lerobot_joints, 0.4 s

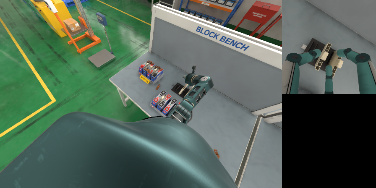R joints 12 40 63 46 -76 74, 717 -47 175, 56 -4 -83, -15 -99 -6, 46, tips 0 -31 153, 27 15 152, -28 16 153. Torso joints 764. Base. Camera 85 36 822, 41 27 -87, 55 -84 0
{"j1.pos": 12.3, "j2.pos": 39.8, "j3.pos": 62.8, "j4.pos": 46.5, "j5.pos": -75.6, "j6.pos": 73.8, "grip.pos": 31, "thumb_x.pos": 0.0, "thumb_y.pos": -31.2, "thumb_z.pos": 152.6, "index_x.pos": 26.6, "index_y.pos": 15.3, "index_z.pos": 151.9, "middle_x.pos": -27.8, "middle_y.pos": 16.1, "middle_z.pos": 152.7, "t1.pos": 764.3, "forward.pos": 0.0, "left.pos": 0.0, "turn_left.pos": 0.0}

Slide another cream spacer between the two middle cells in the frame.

{"j1.pos": 12.4, "j2.pos": 41.1, "j3.pos": 55.7, "j4.pos": 47.9, "j5.pos": -72.4, "j6.pos": 69.0, "grip.pos": 31, "thumb_x.pos": 0.0, "thumb_y.pos": -31.0, "thumb_z.pos": 152.6, "index_x.pos": 26.9, "index_y.pos": 14.9, "index_z.pos": 151.9, "middle_x.pos": -27.7, "middle_y.pos": 15.6, "middle_z.pos": 152.6, "t1.pos": 764.4, "forward.pos": 0.0, "left.pos": 0.0, "turn_left.pos": 0.0}
